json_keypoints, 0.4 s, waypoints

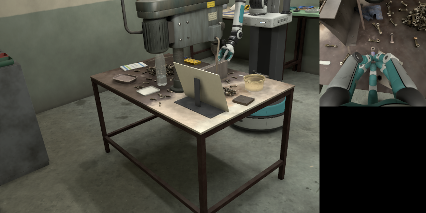R 674 156 61, 75 8 -66, -47 -64 -61, 7, tips 0 -12 145, 13 -2 146, 8 11 146, -5 9 147, -10 -2 146. Base. Camera 2238 1587 728, -51 -75 -42, -79 60 -9
{"arm": {"points": [584.2, 146.6, 140.4, 680.1, 165.1, 69.4, 667.2, 147.6, 52.7], "thumb": [0.0, -11.7, 145.4], "index": [12.8, -2.2, 146.2], "middle": [7.7, 10.6, 146.3], "ring": [-5.2, 8.9, 146.9], "little": [-9.6, -2.2, 146.4]}, "base": [0.0, 0.0, 0.000]}

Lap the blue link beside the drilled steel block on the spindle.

{"arm": {"points": [586.0, 46.5, 153.7, 663.7, 50.3, 61.8, 650.8, 38.2, 52.5], "thumb": [-2.0, -5.6, 142.2], "index": [-2.3, 6.4, 135.3], "middle": [-9.3, -7.3, 129.4], "ring": [6.7, -3.2, 136.8], "little": [14.5, 8.6, 127.4]}}
